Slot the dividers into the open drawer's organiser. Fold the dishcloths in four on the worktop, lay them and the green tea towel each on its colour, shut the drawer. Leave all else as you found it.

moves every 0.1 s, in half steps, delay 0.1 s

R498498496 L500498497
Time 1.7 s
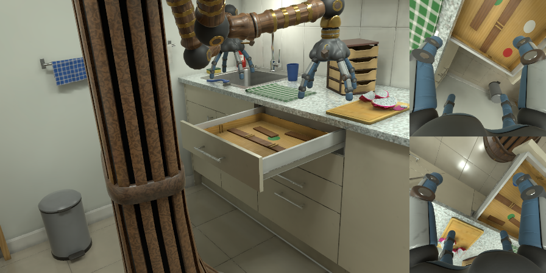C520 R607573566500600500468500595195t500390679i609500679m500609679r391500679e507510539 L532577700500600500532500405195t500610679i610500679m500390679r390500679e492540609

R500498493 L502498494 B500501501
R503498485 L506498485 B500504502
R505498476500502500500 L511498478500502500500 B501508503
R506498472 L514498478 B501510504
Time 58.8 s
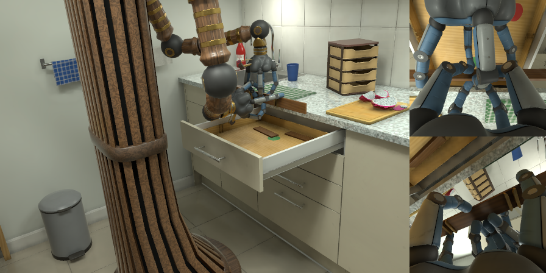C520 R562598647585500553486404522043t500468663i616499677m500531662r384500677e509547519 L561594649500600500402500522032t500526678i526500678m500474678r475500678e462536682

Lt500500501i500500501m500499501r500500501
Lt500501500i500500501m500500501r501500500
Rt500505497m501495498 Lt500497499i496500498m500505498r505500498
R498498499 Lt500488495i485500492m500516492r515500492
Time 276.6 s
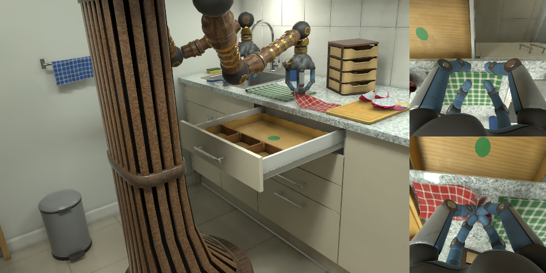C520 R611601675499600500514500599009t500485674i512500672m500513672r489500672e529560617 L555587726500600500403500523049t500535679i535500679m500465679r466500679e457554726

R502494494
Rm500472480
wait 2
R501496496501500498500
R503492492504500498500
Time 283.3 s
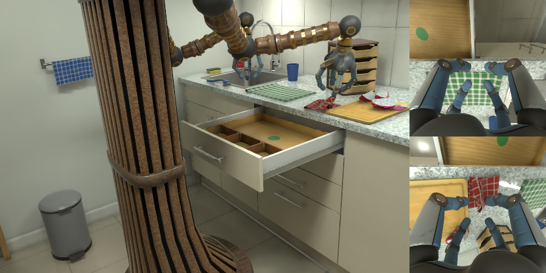C520 R637590636495593537520464591067t500457679i543500679m500543679r457500679e539538630 L555587726500600500403500523049t500535679i535500679m500465679r466500679e457554726

R488500516498500503500e497474515
R486500522496500505500e495468516
R485502524496502505500e493474512
R484502525496500505500e492486507
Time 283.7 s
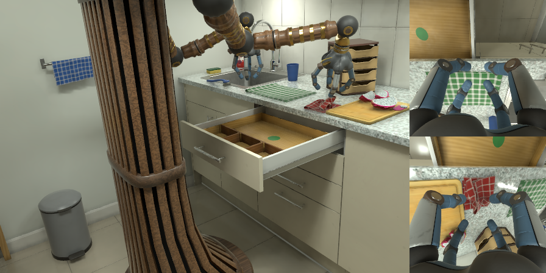C520 R634591641492593536522467592079t500450679i550500679m500549679r450500679e536531634 L555587726500600500403500523049t500535679i535500679m500465679r466500679e457554726

R484504525496500505500
R485506524496500505500
R485506524498500503500
R482506524498500503500
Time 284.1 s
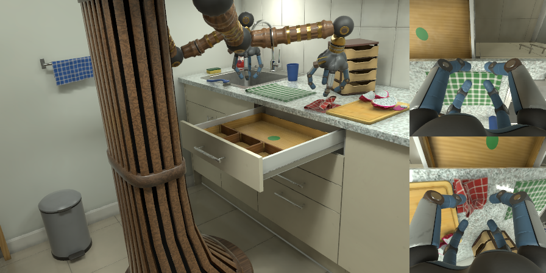C520 R631592647489594533523470592080t500450679i550500679m500549679r450500679e535530634 L555588726500600500403500523049t500535679i535500679m500465679r466500679e457554726

R482508524
R481510526499500502500
R481510526e489496505
R480512527e486496505
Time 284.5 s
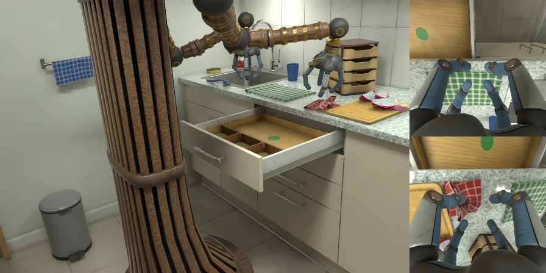C520 R627594653488594532523472593080t500450679i550500679m500549679r450500679e532531635 L555587726500600500403500523049t500535679i535500679m500465679r466500679e457554726

R481516526e489502502
R485518521e491506498
R488520513e496506499
R494524505
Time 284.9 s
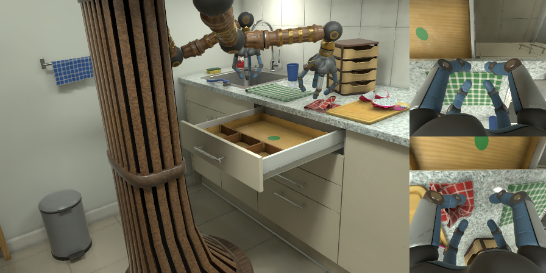C520 R624597659487594532524472593080t500450679i550500679m500549679r450500679e528531636 L555587726500600500403500523049t500535679i535500679m500465679r466500679e457554726

R498528499
R499528494
R503524490
R510514483
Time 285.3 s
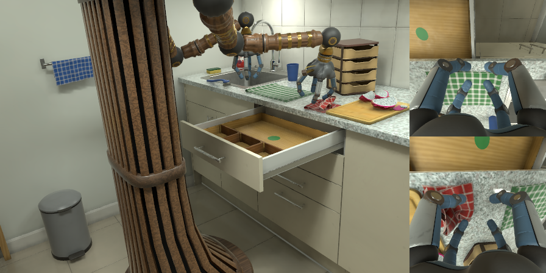C520 R623604660487594532524472593080t500450679i550500679m500549679r450500679e527534635 L555587726500600500403500523049t500535679i535500679m500465679r466500679e457554726

R515508473
R516504467
R520502465e526500495
R519500467
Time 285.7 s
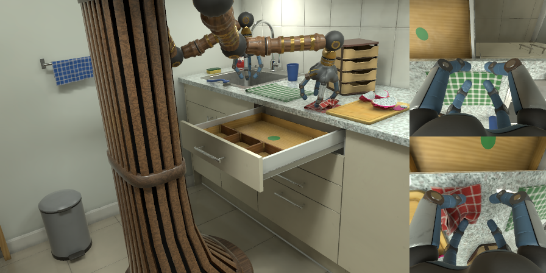C520 R626606655487594532523472593080t500450679i550500679m500549679r450500679e530536633 L555587726500600500403500523049t500535679i535500679m500465679r466500679e457554726

R517500470
R515500473
R511498478
R509498482
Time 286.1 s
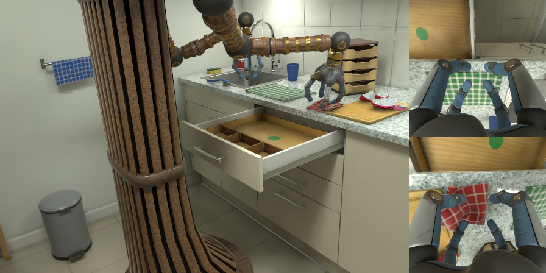C520 R630607649487594532524472593080t500450679i550500679m500549679r450500679e534536632 L555588726500600500403500523049t500535679i535500679m500465679r466500679e457554726

R507500483
R504500488
R503498492
R501498496
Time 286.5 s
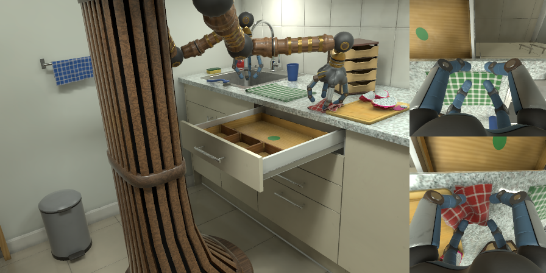C520 R631607646487594532524472593080t500450679i550500679m500549679r450500679e536537631 L555587726500600500403500523049t500535679i535500679m500465679r466500679e457554726

hold
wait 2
R498498499
R496498502
R492498507
